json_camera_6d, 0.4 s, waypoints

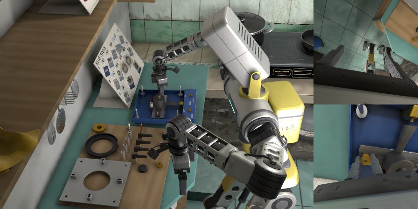R 21 -59 2192, 5 79 61, 27 57 -77, 25. L 74 230 1369, 5 79 61, -11 -60 79, 110. Base. Camera 1338, -5 -79 -61
{"right": {"position": [0.021, -0.059, 2.192], "rotation": [0.963, -0.199, 0.185, 0.267, 0.574, -0.774], "gripper": 0.025}, "left": {"position": [0.074, 0.230, 1.369], "rotation": [-0.993, 0.104, -0.059, -0.109, -0.601, 0.792], "gripper": 0.110}, "base": [0.000, 0.000, 0.000]}

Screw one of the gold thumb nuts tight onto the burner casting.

{"right": {"position": [0.021, -0.059, 2.192], "rotation": [0.973, -0.173, 0.151, 0.225, 0.582, -0.781], "gripper": 0.018}, "left": {"position": [0.074, 0.230, 1.369], "rotation": [-0.993, 0.104, -0.059, -0.110, -0.600, 0.792], "gripper": 0.110}, "base": [0.000, 0.000, 0.000]}
